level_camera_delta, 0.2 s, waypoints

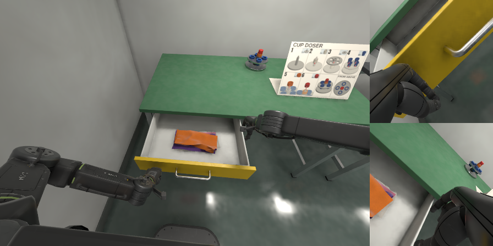R 265 511 375, 0 100 0, 9 0 100, 35, tips 12 6 104, 13 72 106, 5 37 63, -8 33 55, -18 32 50. L -124 696 229, 1 100 1, -17 1 -99, 0, tips 12 -33 104, 15 -42 105, 5 -37 58, -8 -35 51, -18 -34 46. Base. Head 5 50. Camera 1444, 0 77 64, 100 0 0

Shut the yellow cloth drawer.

R500500500500500500501t500500500i500500500m499500500r500500499l500500500 L502499522t500496499i500505498m500500501r500500500l500500500 B499500500 E503500
